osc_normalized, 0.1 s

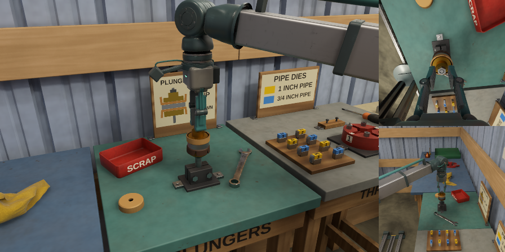R 504 -627 156, 0 0 -100, -10 -99 0, 27. Camera 743 -51 401, -33 -87 -38, -93 36 -2

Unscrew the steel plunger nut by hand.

[0.000, 0.000, 0.000, 0.000, 0.000, 0.000, 1.00]
